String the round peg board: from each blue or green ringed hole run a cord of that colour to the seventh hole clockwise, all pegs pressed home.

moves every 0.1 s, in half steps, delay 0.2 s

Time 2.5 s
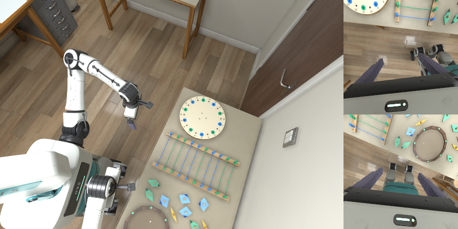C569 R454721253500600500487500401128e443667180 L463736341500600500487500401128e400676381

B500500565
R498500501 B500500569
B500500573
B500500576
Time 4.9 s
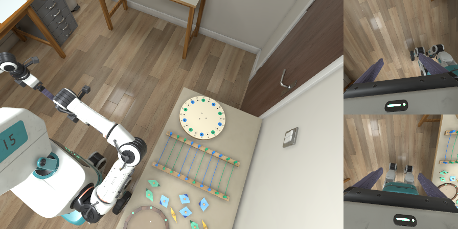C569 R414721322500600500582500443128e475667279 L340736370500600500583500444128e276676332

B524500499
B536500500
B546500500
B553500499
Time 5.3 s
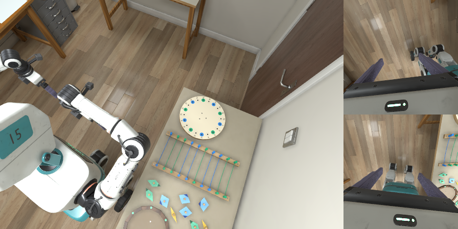C569 R420721330500600500582500443128e480667287 L346736378500600500582500443128e281676340

B558500499
B562500500
B564500500
B564500499
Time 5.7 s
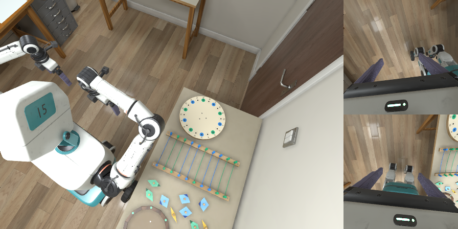C569 R435721351500600500582500443128e495667308 L361736399500600500582500443128e296676361

B561500499
B555500500
B548500500
B540500499
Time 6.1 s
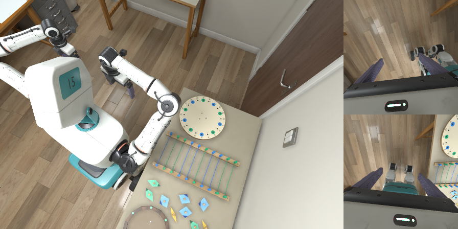C569 R450721373500600500582500443128e510667330 L377736422500600500582500443128e312676384

B530500499
B519500500
B508500500
B502500496
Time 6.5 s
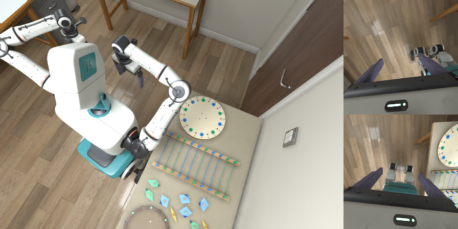C569 R459721385500600500582500443128e518667341 L385736433500600500582500443128e320676396

B502500488
B504500479
B507500470
R502500499 L503500501 B509500462
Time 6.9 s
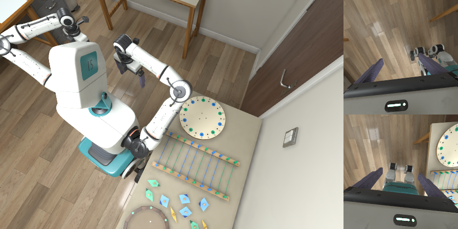C569 R461721384500600500580500440128e520667339 L389736435500600500580500440128e323676400

B511499454
B512499446
B514499440
B515499434
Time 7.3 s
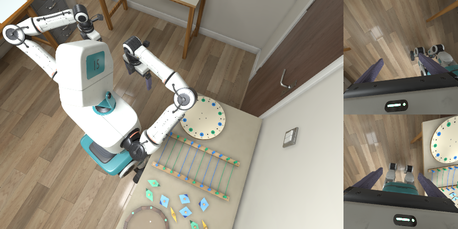C569 R473721381500600500571500429128e525667329 L409736442500600500571500430128e339676416

B516499430
R502500499 L502500499 B516499426
R502500499 B517499423
B517499421
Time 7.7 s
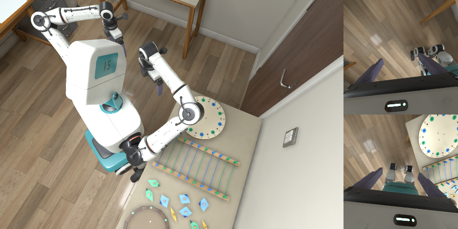C569 R490721374500600500554500416128e529667311 L440736447500600500554500416128e366676437

B517499420
B517499420
B517499422
B517498424
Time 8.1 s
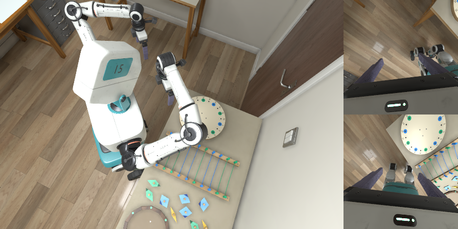C569 R507721362500600500532500405128e529667291 L477736445500600500532500405128e402676453

B516498427
B515499432
B514500437
B513500443
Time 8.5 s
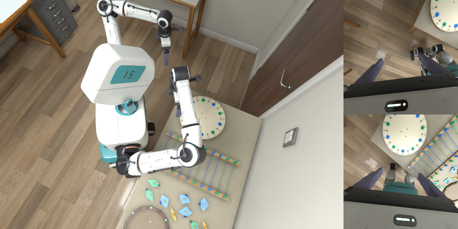C569 R519721346500600500510500400128e525667273 L508736434500600500510500401128e438676459

B511499450
B509499458
R498500501 B507500465
L499500503 B506500474
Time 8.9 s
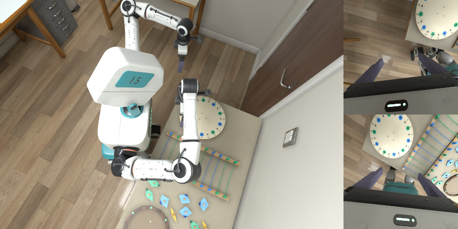C569 R526721335500600500494500400128e520667261 L529736423500600500494500400128e463676459

B504500483
L498500501 B502500492
hold
hold
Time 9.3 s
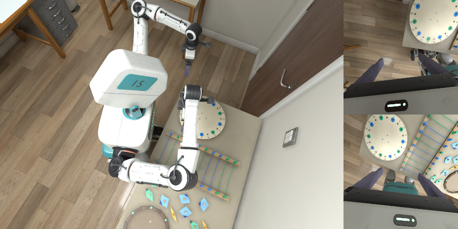C569 R528721330500600500488500401128e518667257 L536736418500600500488500401128e472676458

hold
hold
R502504486514512502500 L494506492490508502500
R503510472530524504500 L485514483479516507500
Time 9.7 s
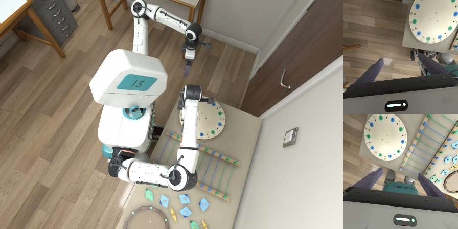C569 R528721330500600500488500401128e518667257 L535736418500600500489500401128e472676458

R504516456544536508500 L478520471469524510500
R502520448551544514460 L472524462459530510460
R500524443555550523460 L471528456450534510460e495570522
R496526440554554530460 L469530448446538507460e485540511
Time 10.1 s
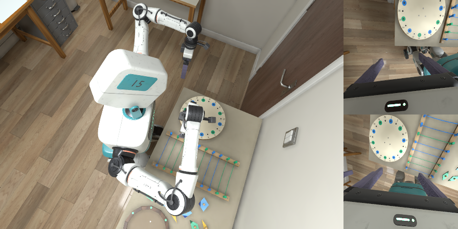C569 R528724322498595531463528411128e513678230 L531740413492597477472476407128e472691464

R489530434551560543460 L466532436439542502500e483524506
R484534432547564553460 L466534427435544497460e491518504
R480538432539564566460 L467534419435544488460
R474540435532564573460 L469534411436542481460
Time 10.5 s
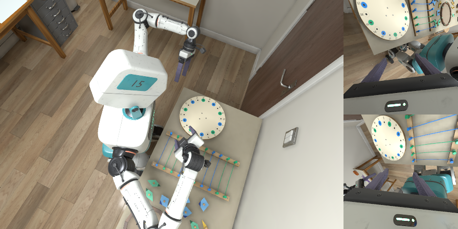C569 R526731308495574567420537453088e491701201 L524747399477577441448438441084e470697466

R469542442522560580460 L473532409444540473477
R465544448514556586500 L476532410454538466500
R461544454506554590500 L479532408463536462500
R457544460500550590500 L484530408468532460500
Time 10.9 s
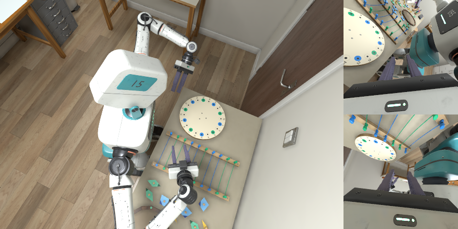C569 R519740295492555583401484501048e466712193 L518754379466552421425435490041e476705467

R455544466495548593500 L486528412476530458500
R457544469488548594500 L489528415483530455500
R457544474483546592500 L493526417490532454500
R457544478479544592500 L494526421497534455500
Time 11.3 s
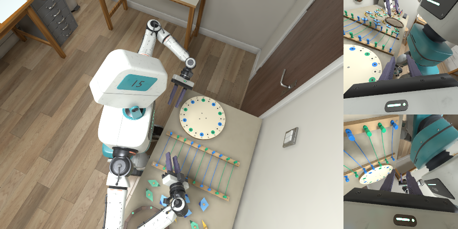C569 R510749287488550586442426535040e452714193 L514761359462547421410463521041e488718466

R457546483471544590500 L495528423506534455500
R457548484466544588500 L497528427512534455500e605556436
R460548485457544584500 L498528435518536458500e616536417
R464548488451542580500 L501528440525538460500e624522396
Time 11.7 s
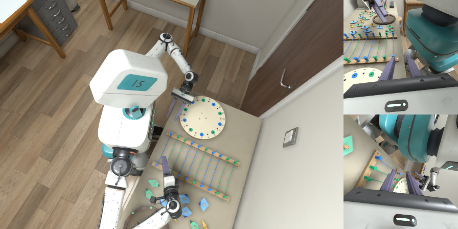C569 R500760283480555581515420558040e448714193 L513767341460562433412493546041e509734455

R468548493445540572500 L502530448529538462500
R472550493440538561500 L500532458533536467500
R480554496441534549500 L500536471532532474500
R489558496449528537500e579504503 L501540484526526479500
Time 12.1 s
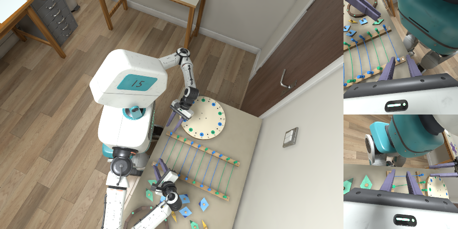C569 R493771281468571563567470568040e456715193 L513773330465585461429503570041e534736429

R495554498467516520500e555502505 L501544493515516489500
R500542500e526502503 L499540498
R498524501 L497524499
hold
